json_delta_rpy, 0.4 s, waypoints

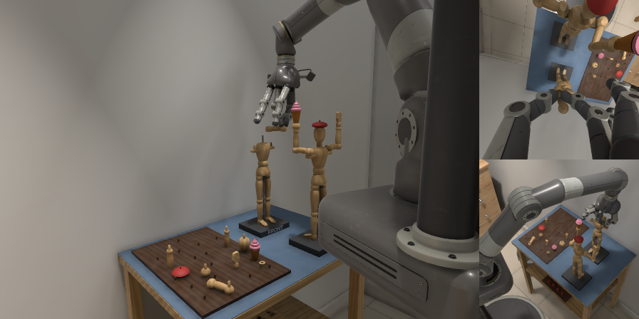R 672 -63 379, -4 7 -100, -49 87 8, 1, tips 0 -13 176, 30 95 176, 0 12 178, -30 107 171. Camera -278 472 454, 91 -36 -19, -37 -93 -3

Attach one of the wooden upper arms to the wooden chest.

{"arm": {"position": {"x": 11.8, "y": -12.8, "z": -28.2}, "rotation": {"roll": -0.3, "pitch": -0.7, "yaw": -2.0}, "grip": 0.00, "thumb": {"thumb_x": 0.0, "thumb_y": 9.4, "thumb_z": -3.7}, "index": {"index_x": 0.0, "index_y": -0.1, "index_z": 0.1}, "middle": {"middle_x": 0.0, "middle_y": -13.2, "middle_z": -5.9}, "ring": {"ring_x": 0.0, "ring_y": 1.7, "ring_z": -0.9}}}
